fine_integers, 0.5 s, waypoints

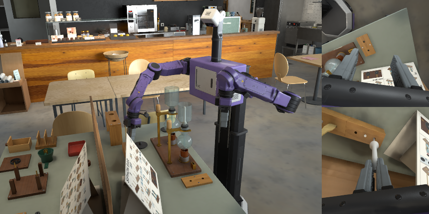R 644 -8 192, 19 5 -98, -26 96 -1, 11. L 359 421 384, 0 0 -100, 74 67 0, 66. Base. Camera 1216 1296 917, -48 -80 -36, -86 52 -2
64429,-824,19178,-3915,29146,300,1071,35900,42066,38403,-12705,-28719,-4,6645,0,0,0

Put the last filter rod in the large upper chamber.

55395,-2244,37879,3527,29271,-444,0,35887,42067,38410,-12706,-28721,-12,6645,-6,1,3
